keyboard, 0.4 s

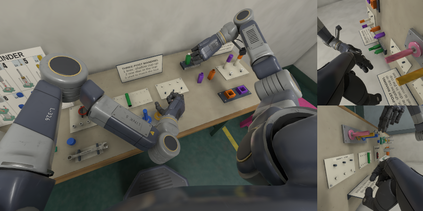R 171 460 537, -49 78 39, -61 0 -79, 6, tips 17 32 106, 18 62 108, 6 43 74, -10 40 66, -21 39 60. L 28 467 305, -43 40 81, -88 0 -47, 59, tips 15 -10 124, 24 -84 126, 7 -84 125, -10 -41 65, -22 -40 59. Base. Head -14 59. Camera 636, 0 86 51, 100 0 0

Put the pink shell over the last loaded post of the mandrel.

R> x1 L> a38 r34 s25 k12 e6 l5
